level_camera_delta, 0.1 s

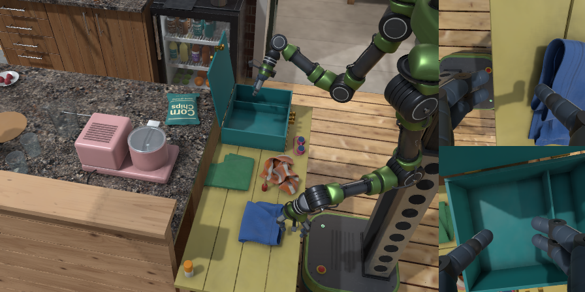R 163 1238 1574, -30 95 6, 27 2 96, 45, tips 0 -31 146, 12 31 147, -12 31 147. L 274 1409 920, 5 100 -2, -96 5 27, 54, tips 0 36 145, 12 -35 147, -12 -35 147. Base. Camera 1472, 0 72 70, 100 1 0

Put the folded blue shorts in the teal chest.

R500500500500500500499t500500500i500500500m500500500 L466476513501499504496t500499500i500502500m500502500
